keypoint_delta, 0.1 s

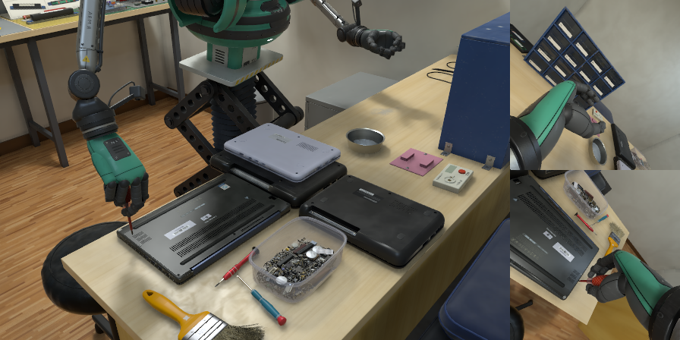R -247 480 687, -21 98 4, 76 19 -62, 10, tips 17 33 124, 25 59 125, 6 56 125, -10 43 56, -22 42 51. L 365 377 1313, -19 2 -98, -98 3 20, 42, tips 15 -18 124, 23 -75 126, 6 -75 125, -10 -40 66, -21 -39 60. Base. Camera 584, -1 51 86, 100 2 0

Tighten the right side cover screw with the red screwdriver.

R513502484512501504491498509t500514496i497489496m500497498r500500500l500500500 L500500500496500501505500499t500500500i500500500m500500500r500500500l500500500 B500500500
